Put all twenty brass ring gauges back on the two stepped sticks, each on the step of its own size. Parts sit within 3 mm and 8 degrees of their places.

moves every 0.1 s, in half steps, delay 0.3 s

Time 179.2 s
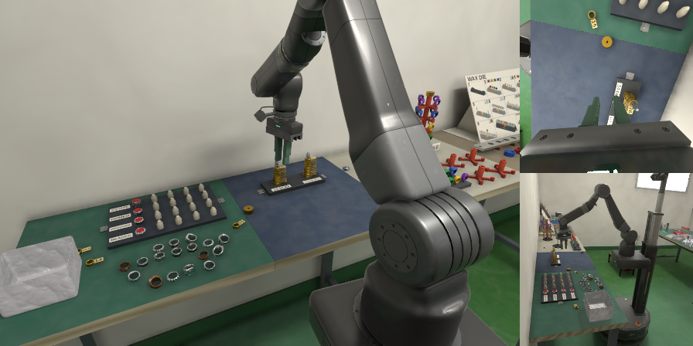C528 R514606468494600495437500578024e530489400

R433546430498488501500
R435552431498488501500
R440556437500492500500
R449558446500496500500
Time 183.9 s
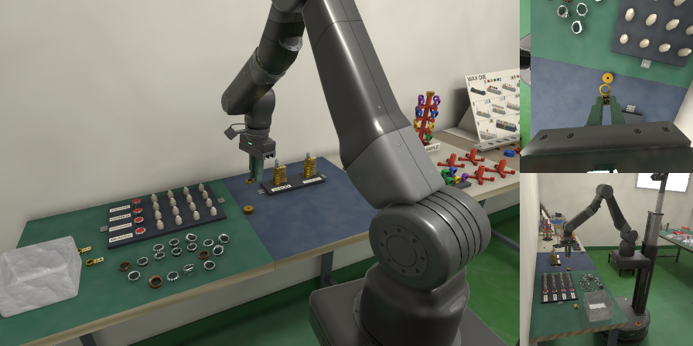C528 R493613454493600494437500578013e519490395

R555486584500522500500
R553492580500518500500
R542498566502512499500
R532504548
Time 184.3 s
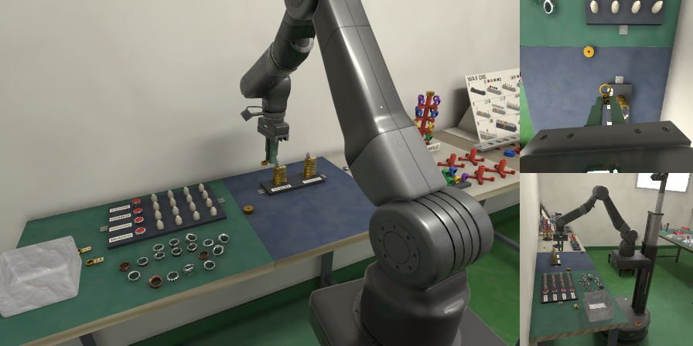C528 R507607475493600496455501589013e526493403

R519508526503502500500
R508508511
R502504503
R500500500500500500500
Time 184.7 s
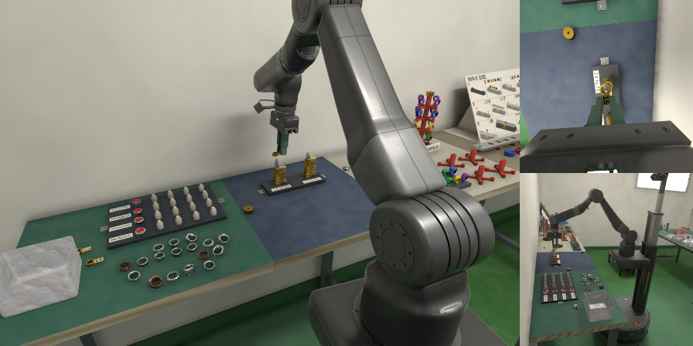C528 R515608488493600497462500592013e530499411

R502498499
hold
R500500497
R500514497
R502528499
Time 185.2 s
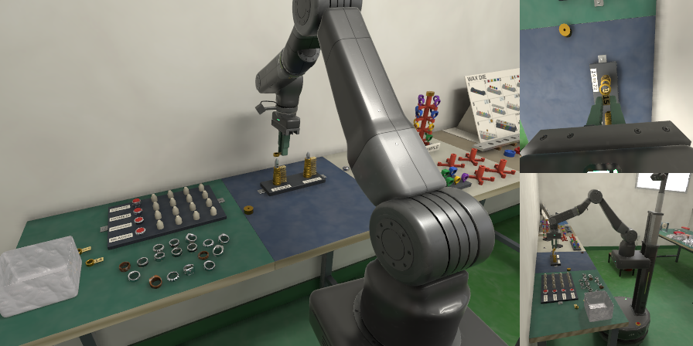C528 R516609489492600497462500593013e531500413

R502538499
R502540499
R500530497
R500516497
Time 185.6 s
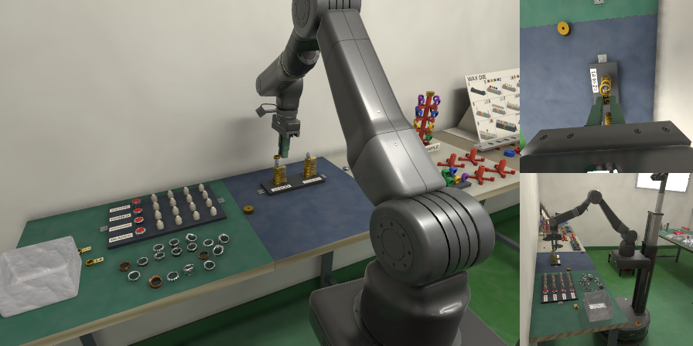C528 R516612489492600497462500593013e530502414

R500508497
R502504499500500500511
hold
hold
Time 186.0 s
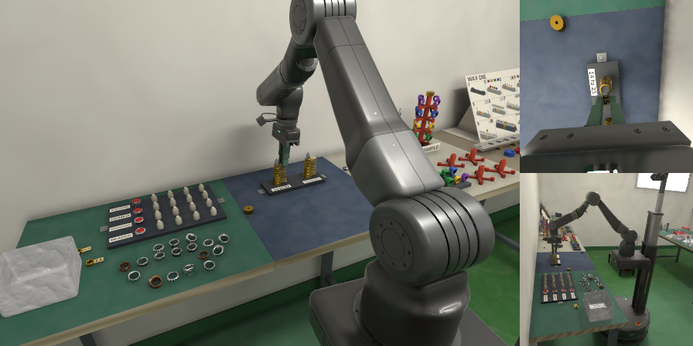C528 R516619489492600497462500593013e529505416

hold
hold
R499498498
hold
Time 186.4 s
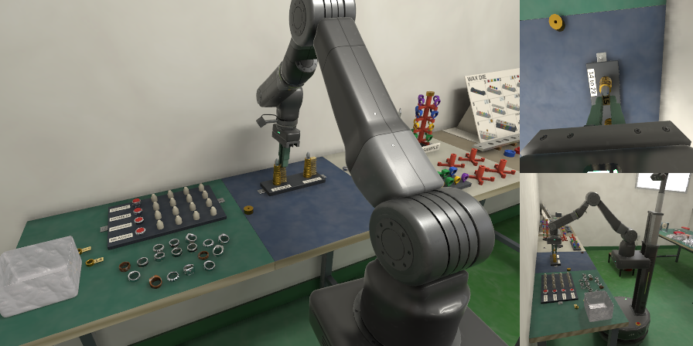C528 R516619489492600497462500593018e529505417

hold
hold
R502482499
R500462497
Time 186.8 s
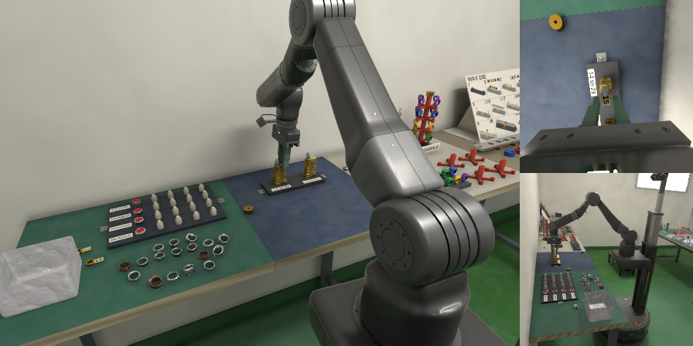C528 R516619489492600497462500593024e529505417

R487440489
R469432478
R444436464500498503500
R423448452498498504500
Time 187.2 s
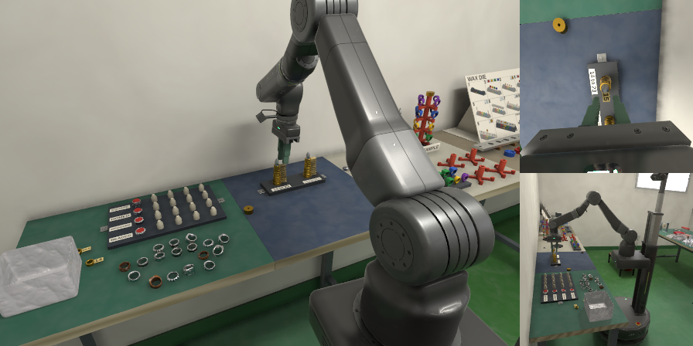C528 R516614489492600497462500593024e530503415

R412462445496498505500
R406474442497498507500
R405484443497496507500
R404490441497496507500
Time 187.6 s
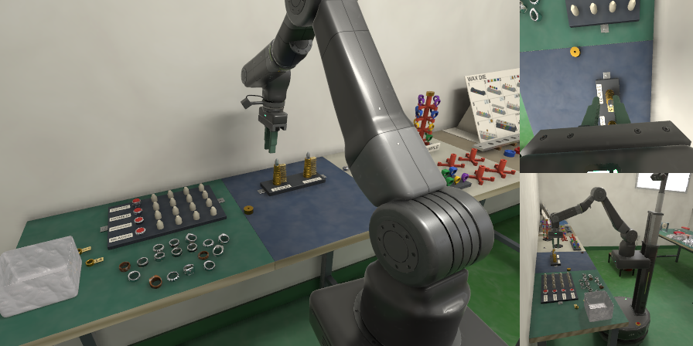C528 R505603482491600496461500592024e527496406

R405494443496498508500
R405498440496498508500
R406502442497496507500
R405504443497496507500
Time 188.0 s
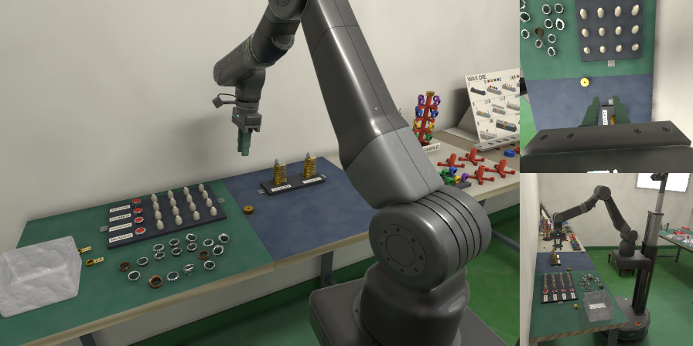C528 R484599470487599494459500591024e519493399

R405506443497498507500
R405508443497498507500
R406510442497498507500
R408514443496498505500
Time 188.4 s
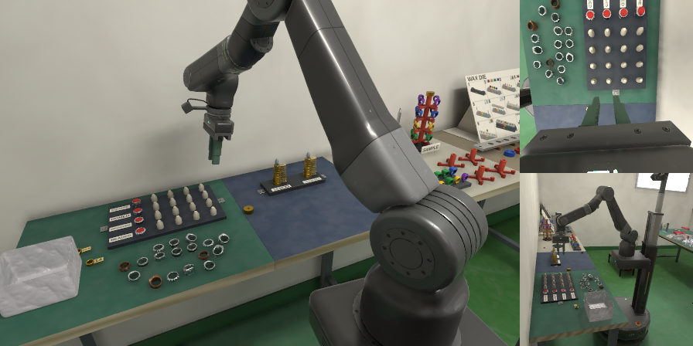C528 R460600457482598492457500590024e511493393

R408516443496498505500
R408516443497498507500
R408518443497498507500
R409522445497498507500
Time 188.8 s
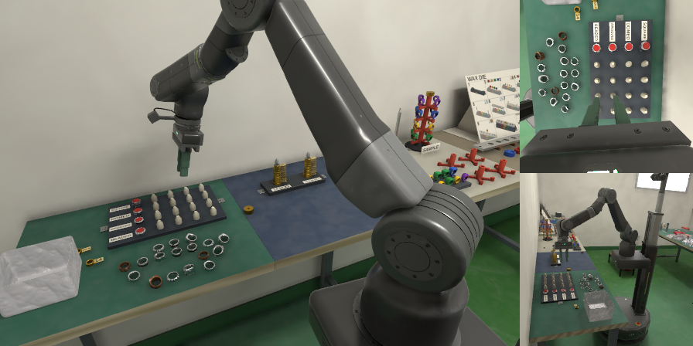C528 R439603445478597489456500590024e501496388

R409526445
R410526444498498504500
R410530444498498504500
R413534447499498506500
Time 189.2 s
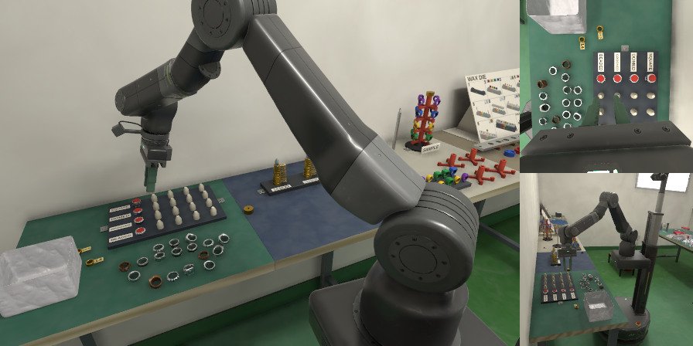C528 R421607434475596487455500589024e491502384

R414540449499498506500
R418544451
R425552453
R436558459
